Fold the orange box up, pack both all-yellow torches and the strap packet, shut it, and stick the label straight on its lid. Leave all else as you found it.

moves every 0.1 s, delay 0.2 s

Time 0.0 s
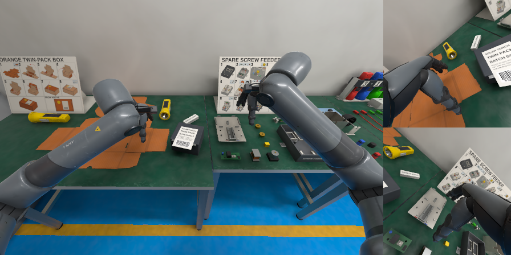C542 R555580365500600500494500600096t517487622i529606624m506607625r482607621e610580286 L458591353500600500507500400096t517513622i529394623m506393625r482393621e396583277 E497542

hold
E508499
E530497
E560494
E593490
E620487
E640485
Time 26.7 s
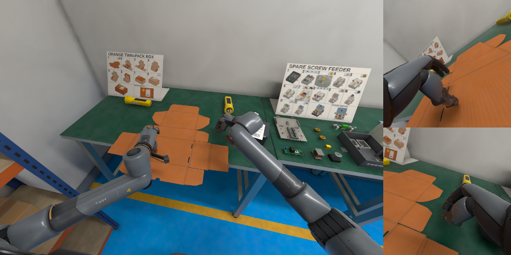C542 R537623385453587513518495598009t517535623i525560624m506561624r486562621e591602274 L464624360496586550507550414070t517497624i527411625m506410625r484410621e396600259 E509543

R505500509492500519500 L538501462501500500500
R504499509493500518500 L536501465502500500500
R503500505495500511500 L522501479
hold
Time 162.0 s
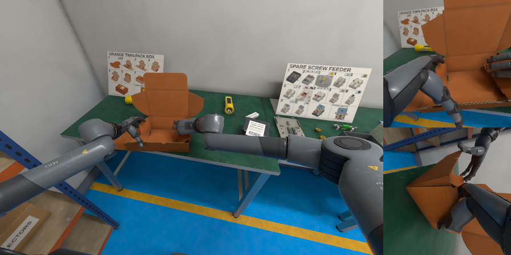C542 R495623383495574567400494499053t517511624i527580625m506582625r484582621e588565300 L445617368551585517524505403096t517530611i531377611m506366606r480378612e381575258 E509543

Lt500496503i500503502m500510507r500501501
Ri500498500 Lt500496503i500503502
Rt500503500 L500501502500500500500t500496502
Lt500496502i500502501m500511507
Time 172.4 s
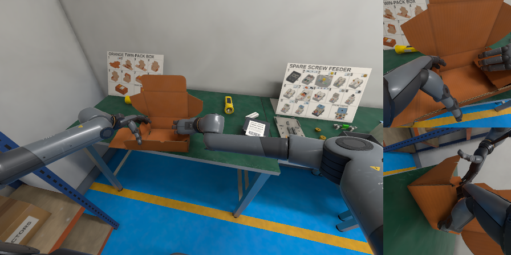C542 R495623382494574567400493499053t517512623i527581626m506582625r484582621e589565299 L446617371553585497499497400096t517524616i530383616m506379614r480376611e381566267 E509543

Lt500497502i500503501r501508505
Rt500501501 L499505500497498499500t500495502i500504502m500502501r501509505
Lt500494503i500504503m500502502r501509505
Ri500499500 Lt500494503i500504502m500502501
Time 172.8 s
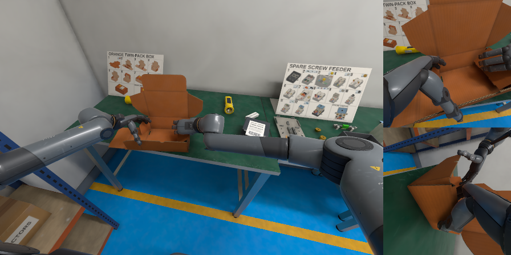C542 R495623382494574567400493499053t517512623i527582625m506582625r484582621e589565299 L446617372553585498500498400096t517523617i530384617m506380616r480377612e381566267 E509543

Rt501501500 L500501501500500500500t500493503i500504502m500501501r501508505
Lt500493503m500501501r501508504
Lt500486503i499509504m500507504r501510505
Lt500486503i499509504r501512506
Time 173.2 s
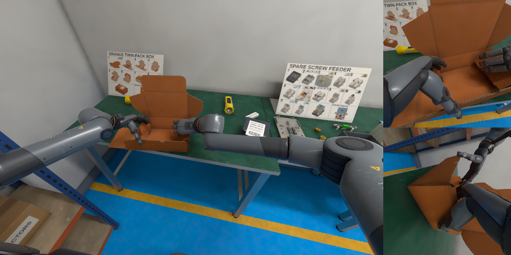C542 R495623382494574567400493499053t517512624i527582625m506582625r484582621e589565299 L446617372552585499500499400096t517517620i530389619m506384617r481380615e381566266 E509543

Lt500487502i500509504m500506504r501512506
Lt500490502i500506503m500507504r501511504
Rt500502499 Lt501495502i500503502m500504503r501512503
Lt501499501i500499501m500503502
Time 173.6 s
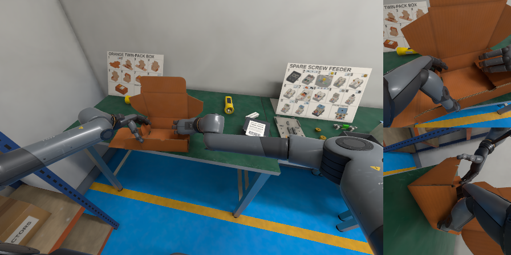C542 R495623382494574567400493499053t517512624i527581625m506582625r484582621e589565299 L446616372552585499500499400096t516508622i529399624m506390622r481386618e381566267 E509543

Lt501501500i500497499m500501500
Lt501502499i500496499m500499500
R500501501 L498506499496498499500t501502499
R499501502i500499500 L497508498494498498500t501500501i500499500m500500501r501509502
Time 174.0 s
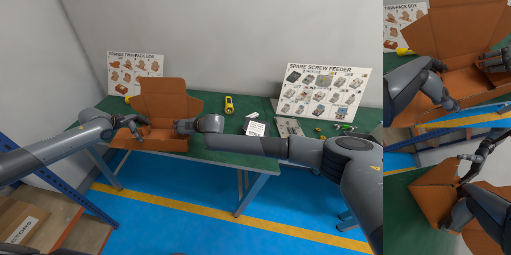C542 R495623382494574567400493499053t517512623i527581625m506582625r484582621e589565299 L446616372552585500500500400096t516511622i529398624m506392623r482390619e381566266 E509543

R499501502 L497509498494498499500t500500501
L497510498t500503499i500496498m500499500r500502501
L498510498495499499500t500505498i501494497m500498499r500501501
Rt500501501 Lt500504498i501495498
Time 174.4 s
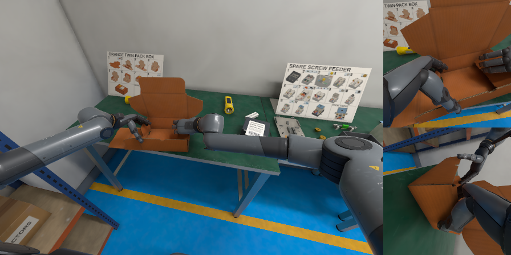C542 R495623382494574567400493499053t517512623i527582625m506582625r484582621e588565299 L445616372553585499501498400096t517512622i529396624m506392624r482389619e381566267 E509543

Lt500502499r500504502
Lr501506503
L499501502500500500500r501507503
Lr501508503
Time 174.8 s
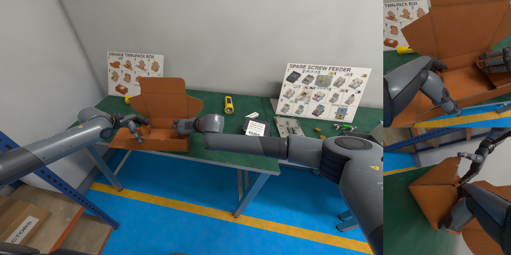C542 R495623382494574567400493499053t517512624i527581625m506582625r484582621e588564299 L445616372553585499501498400096t517516620i529394623m506390623r481386618e381566267 E509543

L500502501m500499500
Lr501507502
Lt500498501
Rt500501499 Lm500498500
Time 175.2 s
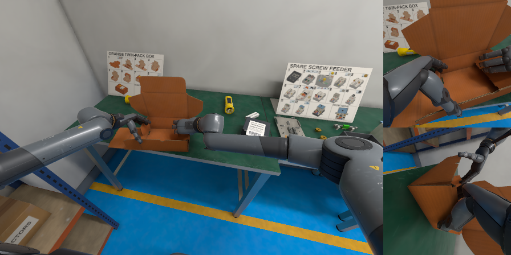C542 R495623382494574567400493499053t517512624i527581625m506582625r484582621e589564299 L445616372552585500500500400096t517517620i529393623m506391623r482388619e381566266 E509543

Lr501507502
Rt500500499m500498500r500498500 Lm500497500
R501500501498501502500m500495500r500495500
R502500502496502504500 L499504500m500497499r501507502
R502500502496503505500t500501500m500499500r500495500 L499505500r501508502
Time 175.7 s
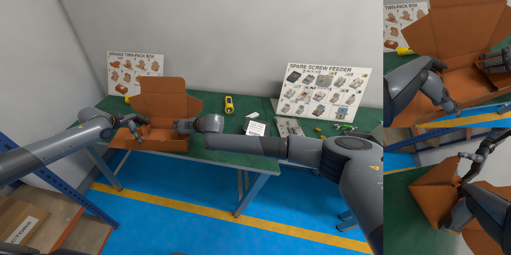C542 R495623382494574567400492499053t517512623i527581625m506581625r484581621e589564299 L445616372552585499500499400096t517517620i529393623m506391624r482389619e381566267 E509543

R502500502496503505500t500507500i500496500m500500499 L499506499t500497501
R503501502497502503500m500501500
R503501503498502501500t500507500i500495500m500499500r500498500
R502502502t500506500i500494500m500498500r500498500 Lm500497499
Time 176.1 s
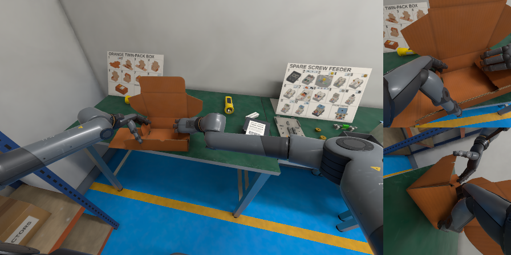C542 R495623383491577563401485503048t517515623i527581625m506578624r485575621e589564299 L445616372552585500500500400096t517516620i529393623m506391624r482389619e381566267 E509543

R501503501500501498500t501506500i499493500m500497500r500498500 Lt500498500r501508503
R501504501501501497500t501507499i499493499m500497499r500498500
R500503501501500497500t501508499i499492499m500496500r500497500 Lr501509503
R501503501501500497500t501509499i499492499m500496500r500497500
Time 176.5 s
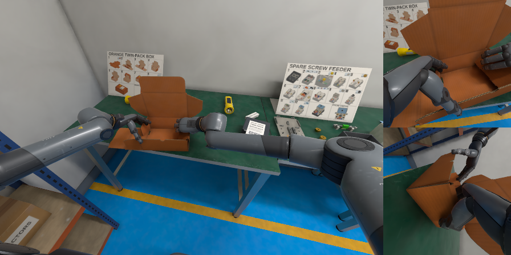C542 R496624383493578562401487506039t517521623i526576625m506575624r485573621e589565299 L445616372552585500500500400096t517515620i529393623m506391623r482389619e381566267 E509543

R501503501500500497500t501510499i499493499m500496500r500497500 Lm500496498
R500503500500500497500t501510498i499492499m500496499r500497500 Lt499500500
R499502500500500497500t501506499i500495499m500497500r500496500 L499505500
R499502500t501507499i500495499m500497500 Lr501510503
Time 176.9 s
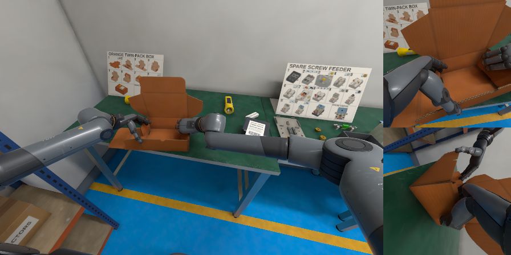C542 R497624383496578563401491506029t517526623i526571624m506571624r485570621e589565299 L445616372552585500500500400096t517514620i529393623m506391623r482389619e381566266 E509543

Rt501508498i500495499 Lm500495499
Rt501510498i500495499m500498500
Rt501511497i500494499m500498499 Lt500501500
Lm500495499
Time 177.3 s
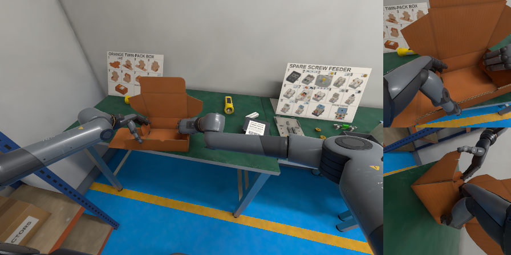C542 R497625383498578563400493506022t516529622i525568624m506568624r486566621e588564299 L445616372552585500500500400096t517515620i529393623m506391623r482389619e381566267 E509543

Ri500494499m500497500r500497500
Rt501505499i500496499 Lm500495499
Rt501503500i500498500r500497500 Lr501511503
Rt501501501i500500501r500498500
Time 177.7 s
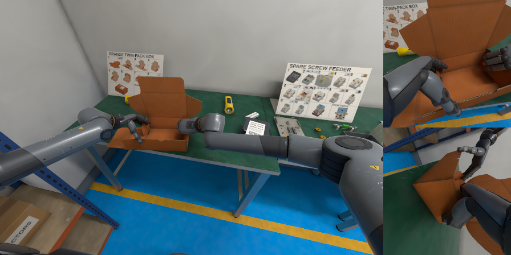C542 R497625383498578563400493506016t516533621i525564623m506565623r486565621e588564299 L445616372552585500500500400096t517516620i529393623m506390623r482389619e381566266 E509543

Ri500499500
R500501502501501499500t502512497i500493498m500497499r500499500
R502502502502501498500t502518494i499490497m500496499
R503503501502501497500t501515495i500492498m500497499
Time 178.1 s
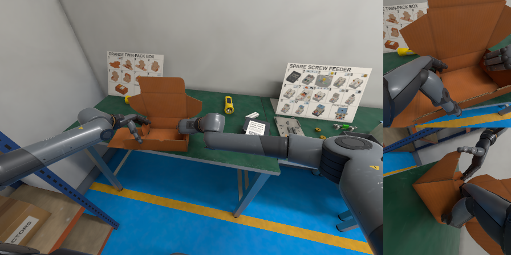C542 R497625383499577563400493506016t516532623i525564624m506564624r486562621e588565299 L445616372552585500500500400096t517516620i529393623m506390623r482389619e381566267 E509543

R502503501502502497500t502514495i500493498m500497499
R502503501502502498500t502511496m500496499r500496499
R503503501502501498500t503512495i500493497m500496498 Lr501512502
R502503501501501498500t503510497i500494498 Lm500496499
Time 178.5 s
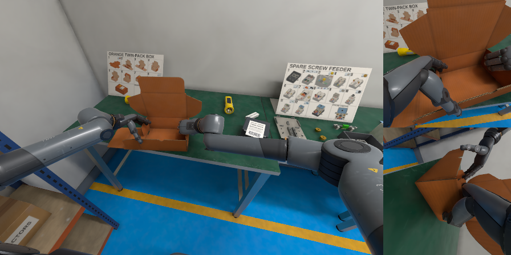C542 R499625383503575566400497508008t516538621i525561623m506562623r486562621e589568298 L445616372552585500500500400096t517516620i529393623m506390623r482389619e381566266 E509543

Rt503512495i500492497m500495498r500495498 Lt500499501
Rt503515494i499491497m500495498 Lr501512503
R502502501t504518492i499489496m500494498 Lm500497498
Rr500495498 Lt500499500
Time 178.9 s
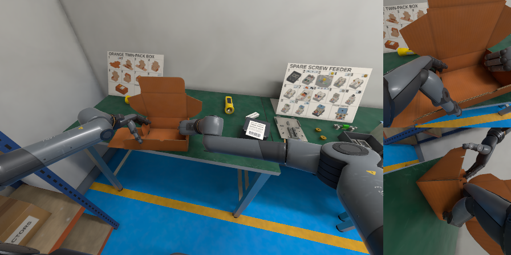C542 R499626383505574567400498509006t516539620i525560623m506561623r486561621e589568298 L445616372552585500500500400096t517517620i529393623m506390623r482390619e381566267 E509543

Rt505520492i499487496m500491497 Lr501512504
hold
Rt505520492i499487496m500491497 Lt501498500m500495499
Rt505521491i499486495m500490496
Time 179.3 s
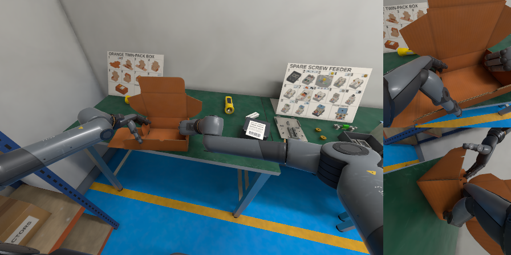C542 R499626383505575567400498509004t516540621i525559623m506560623r486561621e589568298 L445616372552585500500500400096t517516620i529393623m506391623r482390620e381566267 E509543

R501504501500501499500t505522491
R501506501500501497500
R502508501500500496500
R502510501499500496500
R502512502499501495500 Lt499500500
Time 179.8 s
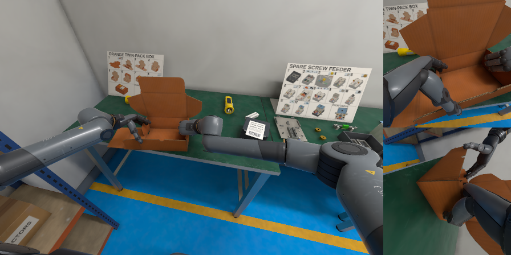C542 R499626383507574567400501509003t515539621i525559623m506560623r486560620e588568299 L445616373552585500500500400096t518515620i529393623m506390623r482390619e381566267 E509543

R502514502499501495500
Rt505525488i499486494m500492497r500498499 Lt499501500
R503514502 Lt500501500
hold
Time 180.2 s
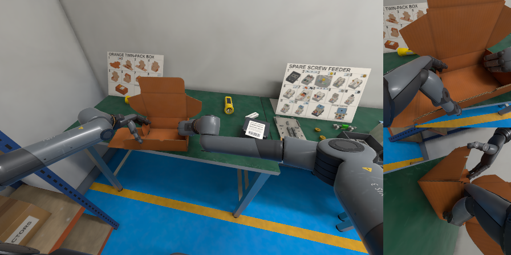C542 R499626384510573568401506509003t515539621i525559623m506559623r486559620e586567300 L445616373552585500500500400096t517515620i529393623m506389623r482390619e381566267 E509543

hold
Lm500498500r501511503
R503514502
R503515502 Lr501510503
R503517502
R502519502 Lm500499499r501509502
